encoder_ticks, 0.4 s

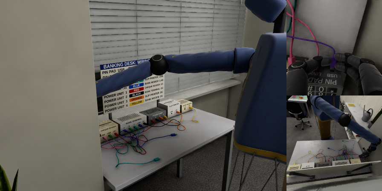R joints 89 -10 -123 39 -65 21 74, 982 137 29, 6 -1 -100, 32 95 2, 7, tips 0 -18 160, 15 9 162, -15 13 162. Torso joints 740. Camera 117 1081 721, 44 -85 -29, -89 -45 -2
3061,1929,653,2489,1303,2282,2891,7,0,-18,160,15,9,162,-15,13,162,740

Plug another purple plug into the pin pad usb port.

3062,1950,672,2524,1326,2261,2897,0,0,1,148,15,-5,153,-15,0,153,740
